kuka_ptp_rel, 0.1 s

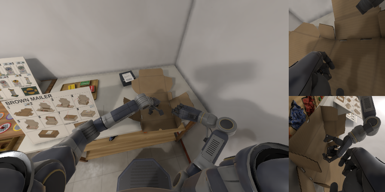R joints 84 -5 -43 117 64 -96 -128, 421 -227 106, 81 6 -58, 3 99 14, 26, tips 16 19 106, 16 76 108, 7 44 74, -10 40 66, -22 39 60. L joints 11 43 -71 85 27 -65 24, 478 -86 16, 0 0 -100, -76 65 0, 31, tips 16 -15 107, 16 -79 108, 6 -44 74, -10 -40 66, -21 -39 59. Torso joints 565. Base. Camera 110 -3 621, 64 -2 -77, -3 -100 0

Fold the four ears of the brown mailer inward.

R: PTP_REL {A1 1.09, A2 -3.49, A3 4.17, A4 0.06, A5 0.92, A6 -3.52, A7 -5.34}
R: GRIP(26.4)
L: PTP_REL {A1 -0.30, A2 -0.54, A3 -0.15, A4 -1.17, A5 -0.34, A6 0.98, A7 -0.13}
